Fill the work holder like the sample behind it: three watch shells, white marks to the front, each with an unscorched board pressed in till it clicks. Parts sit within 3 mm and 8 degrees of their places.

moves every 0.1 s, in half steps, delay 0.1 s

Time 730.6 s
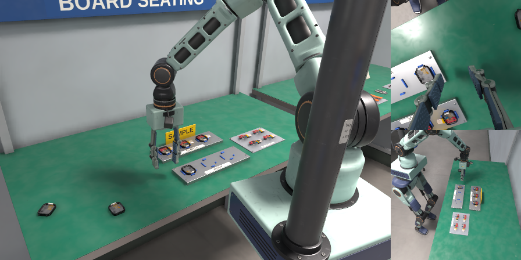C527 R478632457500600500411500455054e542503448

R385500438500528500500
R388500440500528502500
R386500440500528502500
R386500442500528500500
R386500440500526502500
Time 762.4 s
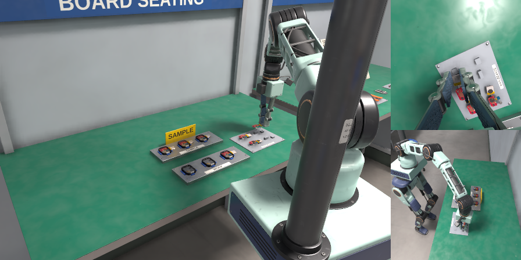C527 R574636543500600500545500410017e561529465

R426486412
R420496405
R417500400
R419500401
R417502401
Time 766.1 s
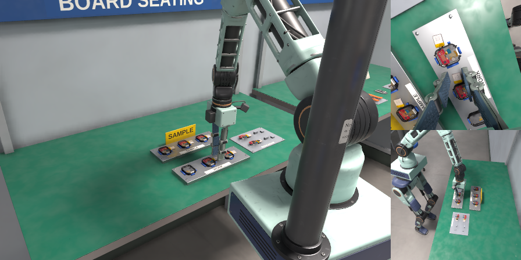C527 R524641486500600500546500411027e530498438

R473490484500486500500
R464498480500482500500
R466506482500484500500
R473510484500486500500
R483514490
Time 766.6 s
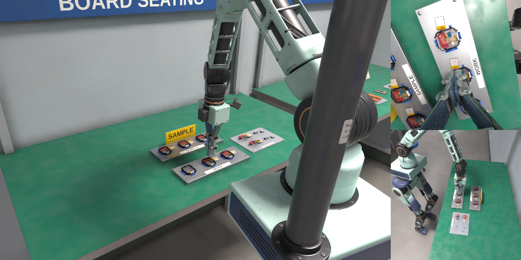C527 R517639482500600500556500417000e527497434

R493516498500496500500
R498514500
R500512500500500500500
R500510500
R500506500
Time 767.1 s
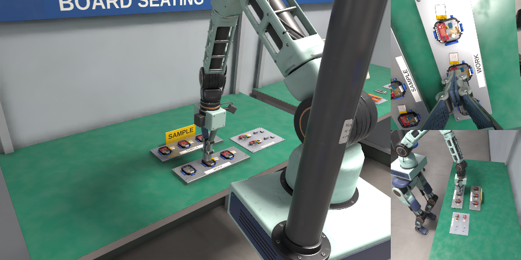C527 R514643481500600500560500420000e526499435

hold
R502506500
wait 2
R500510500
R500516500
R502522500
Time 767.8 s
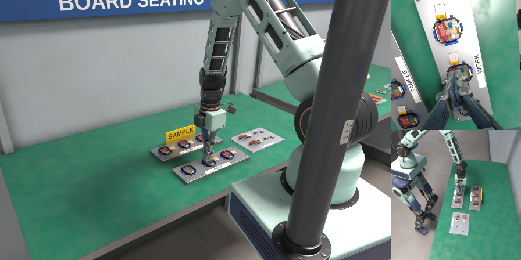C527 R514643481500600500560500420000e526499436

R502526500
R502528500
R502530500
hold
hold
R502522500
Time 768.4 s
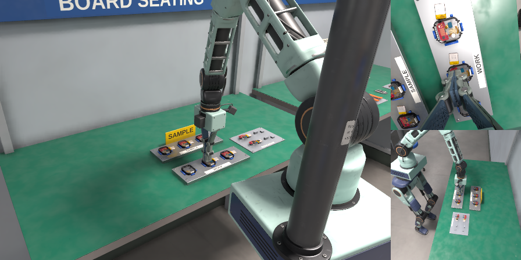C527 R514644481500600500560500420000e526500436

R502514500
R502510500
R502506500
hold
hold
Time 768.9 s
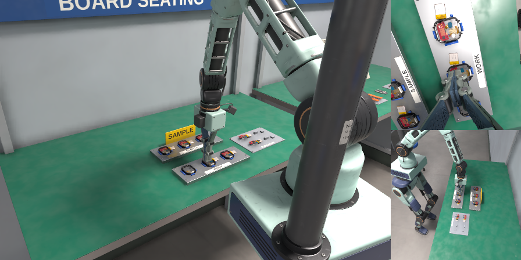C527 R514644481500600500560500420000e526499436

R502494500
R502478501
R509458510
R520448524500502500515
R539458546500506500500
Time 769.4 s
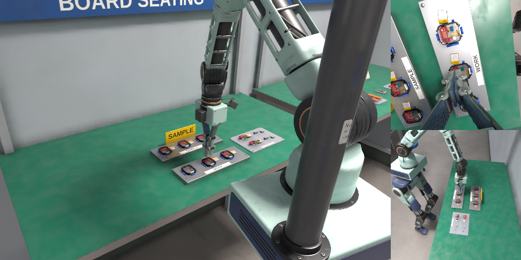C527 R516637482500600500560500420000e527496434

R554474565500506500530
R565488578498506500500
R571498583498508500500
R572500589500510500500
R572500587502508500500
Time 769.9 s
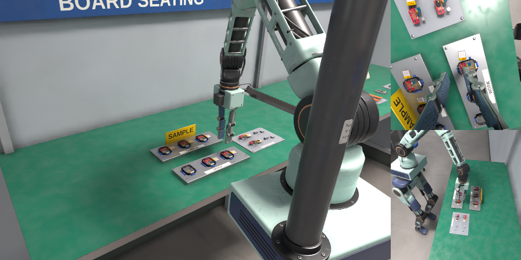C527 R532632501500600499554499416030e536498440

R569500584502508500500
R571502583502508500500
R572506587502508500500
R569512584500508500500
R557518570500506500500
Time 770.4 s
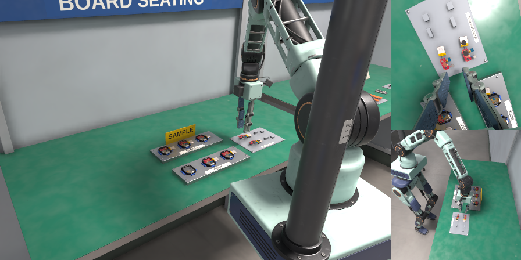C527 R552633524500600499548499412030e545509453

R542522551502504500500
R524518529
R512514514
R503506505
hold
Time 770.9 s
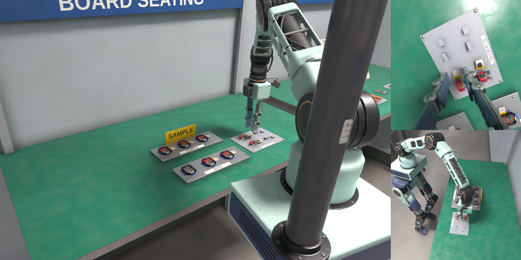C527 R561638534500600499545499411030e552521461

hold
hold
R500514500500502500500
R500528500
R500532500
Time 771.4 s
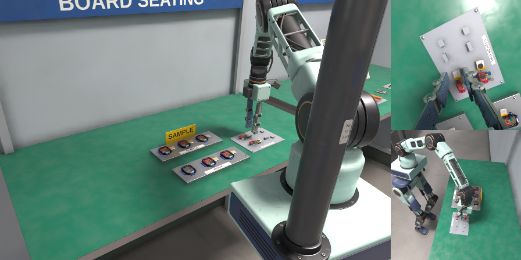C527 R561639534500600499544499410030e552522461

R500526500
R500520500
R500512502
hold
R500502500
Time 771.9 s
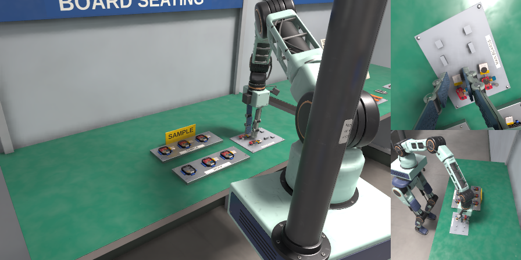C527 R561645534500600499544499410030e552526463

hold
hold
R500500500500500500484
hold
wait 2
R500500500500500500494
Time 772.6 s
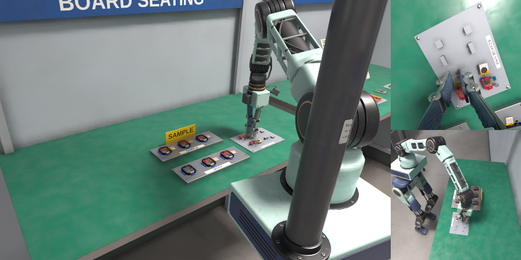C527 R561645534500600499544499410017e552526463

hold
R500492500
R500480500
R494464493
R485450481
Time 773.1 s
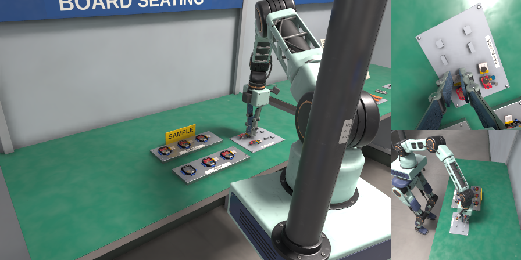C527 R561643534500600499544499410017e552524462

R467448461
R447462437
R429478417
R420490405
R418498403
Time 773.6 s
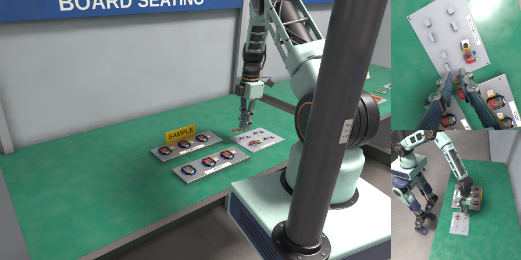C527 R549633521500600500545500410017e544509452

R415502402
R417502401
R417500401
R417504401
R418512403
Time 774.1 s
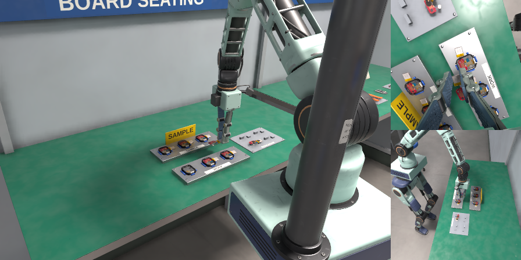C527 R526632495500600500545500410017e532497437

R426522414
R441530430
R459530453
R480522476
R494512491
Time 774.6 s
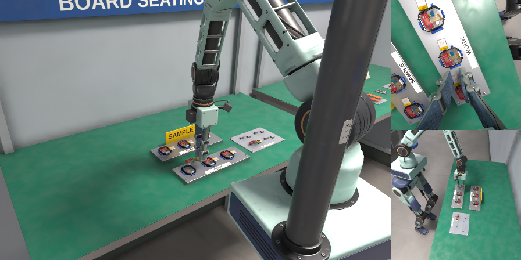C527 R508638475501600500545499410017e521495428

hold
hold
R498500500
hold
R500500500
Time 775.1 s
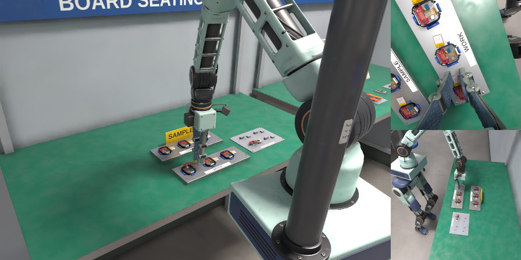C527 R507640473500600499544499410017e521496428

hold
R500506502
R500514502
R500516502
R500512502
R500508500
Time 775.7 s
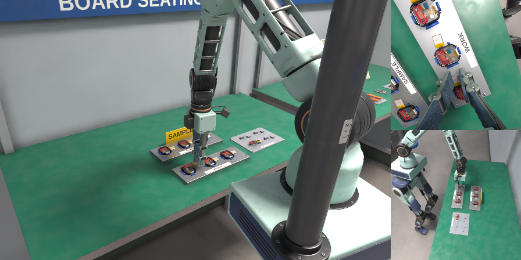C527 R507642474500600499545499410017e520498429

R500506500
R500506498
R500506500
R500504500
R500502500
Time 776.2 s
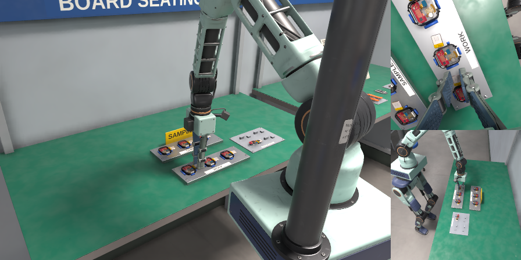C527 R507644474500600499545499410017e520499430

hold
hold
R500500500500500500510
hold
hold
hold
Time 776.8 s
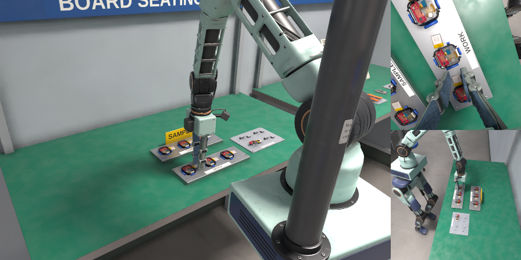C527 R507644474500600499545499410027e520499431

R500494500
R500480500
R495474497500498500497e509482487
R488476493500494500500e507484488
R478486487500488500474
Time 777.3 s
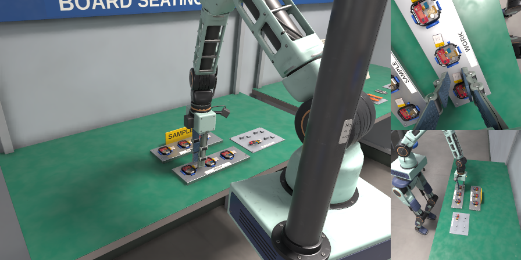C527 R507641473500600499545500411025e521496429

R466494482500482500500
R464502480500482500500
R469508483500484500500
R479512489500488500500
R488514495500494500500
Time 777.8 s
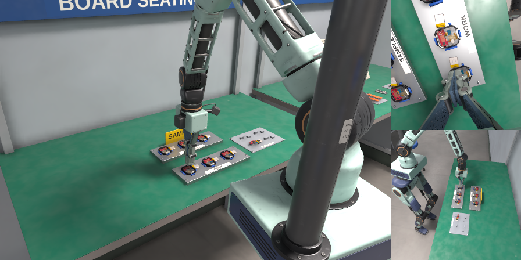C527 R499640469500600500557500418000e518496426

R498516499500498500500
R500514498
R500512500
R500508500
hold
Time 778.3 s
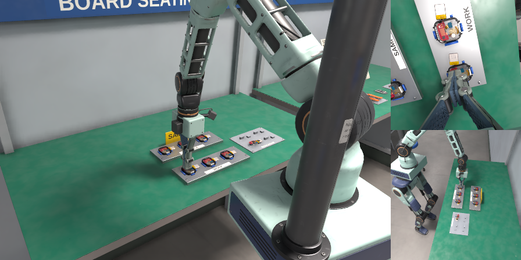C527 R497643469500600500560499420000e516498427

R502506500
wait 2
R502510500
R502516500
R500522500
R502526500
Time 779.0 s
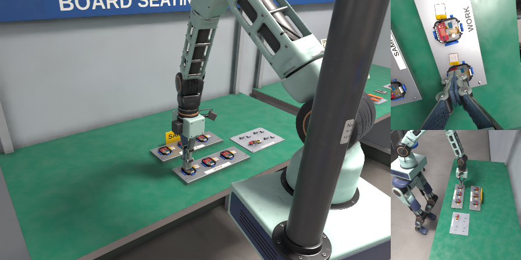C527 R498643469500600500559500420000e517498428

R502528500
R502532500
hold
hold
R502522500
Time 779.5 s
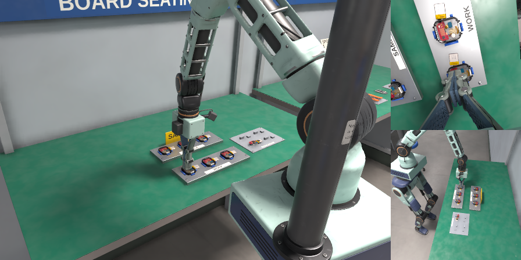C527 R497644468500600500559500420000e516499428

R502514500
R502510500
R502506500
hold
hold
R502494500
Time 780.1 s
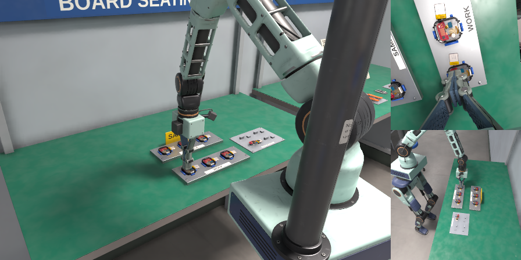C527 R497644469500600500559500420000e517499427

R502480500
R500456500
R500434500500500500530
R500420500
R500416500500500498540
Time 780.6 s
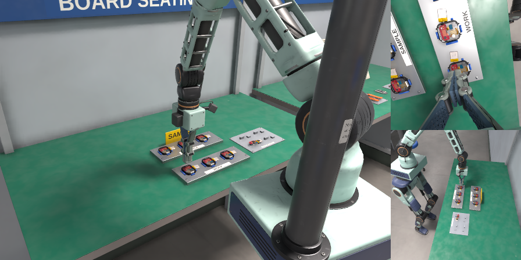C527 R498635469500600500559500420001e519493423

R500420500500500498540
R498428500498500500540
R500448502500500500540
R500468500500500500540
R500488498500500498533
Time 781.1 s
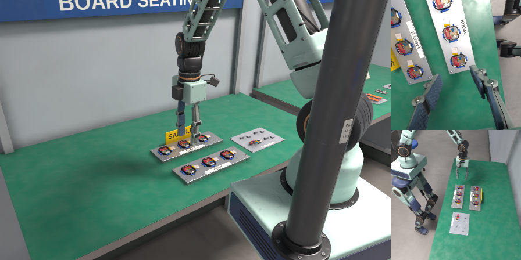C527 R498615469500600500559500420067e526483413

R500496500
hold
hold
hold
hold
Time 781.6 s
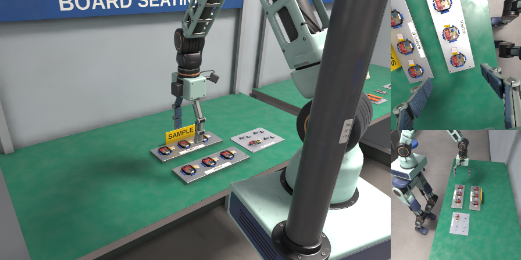C527 R498613468501600500559499420100e527483412

hold
hold
hold
hold
hold
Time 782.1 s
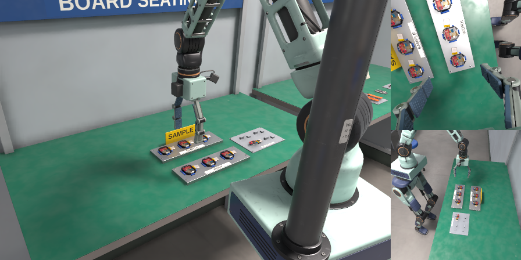C527 R498613468501600500559499420100e527483412

done
